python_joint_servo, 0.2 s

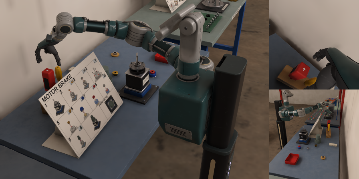R joints 100 17 -81 61 71 -75 37, 722 -11 1028, 0 0 -100, 99 14 0, 87, tips 15 -4 124, 24 97 125, 7 98 126, -10 40 66, -21 39 59. Torso joints 580. Base. Camera -279 973 1803, 40 -71 -57, -88 -48 -2
arm.servo_j([1.746, 0.294, -1.413, 1.063, 1.235, -1.312, 0.645])
arm.gripper.move(0.087)
arm.move_thumb(0.015, -0.004, 0.124)
arm.move_index(0.024, 0.097, 0.125)
arm.move_middle(0.007, 0.098, 0.126)
arm.move_ring(-0.010, 0.040, 0.066)
arm.move_little(-0.021, 0.039, 0.059)
torso.move(0.580)
base.move(0.000, 0.000, 0.000)

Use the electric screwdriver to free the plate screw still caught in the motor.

arm.servo_j([1.733, 0.247, -1.419, 0.998, 1.212, -1.288, 0.659])
arm.move_thumb(0.015, -0.005, 0.124)
arm.move_index(0.024, 0.098, 0.125)
arm.move_middle(0.007, 0.097, 0.126)
